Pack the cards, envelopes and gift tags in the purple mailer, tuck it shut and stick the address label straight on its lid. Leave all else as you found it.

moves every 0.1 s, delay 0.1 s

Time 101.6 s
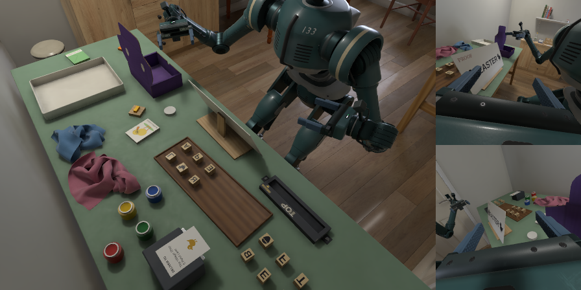C550 R456646493517509402402507483110e499690572 L565654411420510559560506580110e640701422

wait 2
L498499497498499501500
L494498493496496501500
L490497489494494502500e502496493
L487496484491492503500e504494491
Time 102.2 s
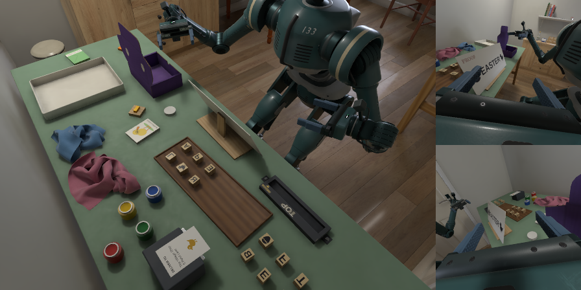C550 R456646493517509402402507483110e499690572 L563653408417512555556511582110e640700420

L485494478487489504500e503493488
L483490473484486506500e503492486
L481487469480485507500e503490484
L481483464476483508500e503487481
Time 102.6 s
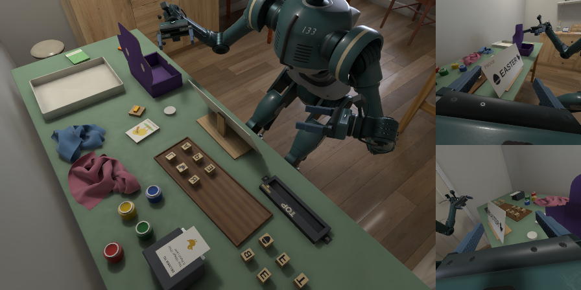C550 R456646493517509402402507483110e499690572 L557650399409515539542530586110e641697416

L481477459472481509500e504485480
L483470456467480510500e504482479
L487461455462479511500e504480478
L491451456457479512500e505478477
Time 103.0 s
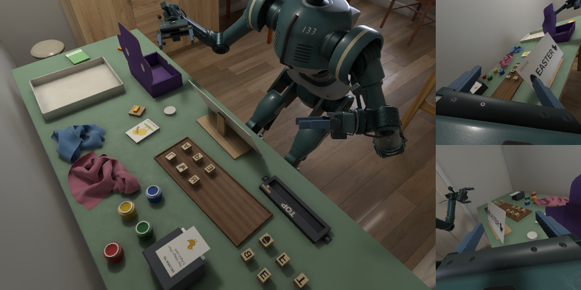C550 R456646493517509402402507483110e499690572 L550639381401513506514569571110e643691408

L495441460452478513500e505475476
L499431468448478513500e506472477
L504426478445478512500e506470479
L507427488444478510500e507469481
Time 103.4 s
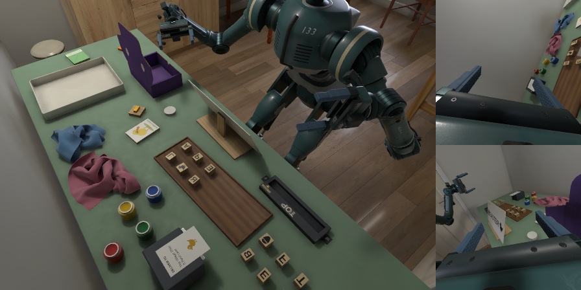C550 R456646493517509402402507483110e499690572 L549613366404489474486599508110e645680397

L508434497446479507500e507470484
L506442507447480505500e508470487
L505446516446481503500e507470488
L502451527445482502500e506469489
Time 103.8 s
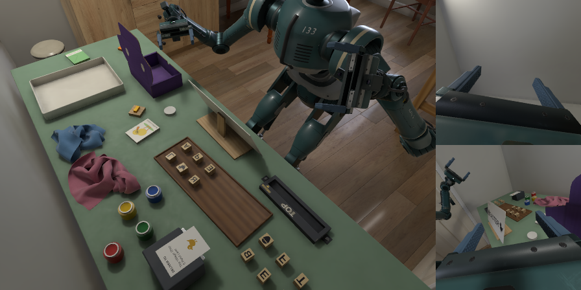C550 R456646493517509402402507483110e499690572 L552586367415457468489573432110e649667390

L499457537444483502500e506468491
L496466546442484501500e506467493
L492478553441486499500
L488490556441488497500
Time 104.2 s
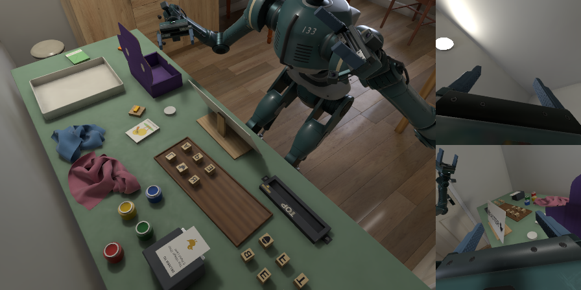C550 R456646493517509402402507483110e499690572 L550569386420440497513487402110e652649386

L485502556441489496500
L483515553441490496500
L482527546442492494500
L483536537443494492500
